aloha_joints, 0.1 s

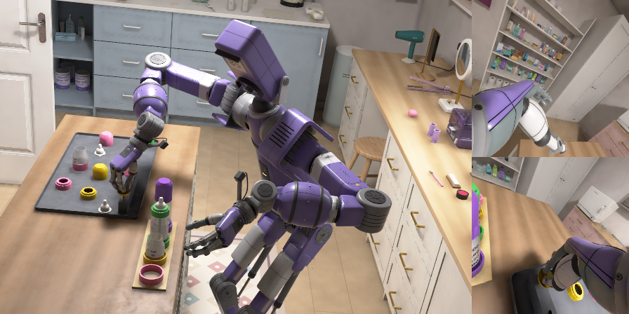R joints 132 57 -121 128 50 -56 75, 476 -161 95, 0 0 -100, 98 20 0, 4, tips 16 37 124, 24 55 125, 6 57 125, -10 40 63. L joints -27 79 53 132 24 -52 142, 512 380 257, 81 -41 -42, -44 -90 0, 80, tips 15 1 124, 24 -94 125, 6 -94 125, -10 -41 66. Torso joints 437. Base. Camera 1128 1507 1155, -48 -75 -46, -86 49 10
[-0.478, 1.387, 0.926, 2.308, 0.426, -0.907, 2.485, 0.84, 0.015, 0.001, 0.124, 0.024, -0.094, 0.125, 0.006, -0.094, 0.125, -0.010, -0.041, 0.066, 2.307, 0.994, -2.106, 2.225, 0.869, -0.970, 1.302, 0.04, 0.016, 0.037, 0.124, 0.024, 0.055, 0.125, 0.006, 0.057, 0.125, -0.010, 0.040, 0.063, 0.437, 0.000, 0.000, 0.000]

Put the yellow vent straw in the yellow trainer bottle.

[-0.479, 1.386, 0.924, 2.308, 0.423, -0.906, 2.486, 0.84, 0.015, 0.001, 0.124, 0.024, -0.095, 0.126, 0.006, -0.094, 0.125, -0.010, -0.040, 0.066, 2.345, 0.995, -2.114, 2.234, 0.903, -0.976, 1.292, 0.00, 0.017, 0.051, 0.119, 0.023, 0.048, 0.122, 0.006, 0.048, 0.121, -0.010, 0.040, 0.060, 0.438, 0.000, 0.000, 0.000]
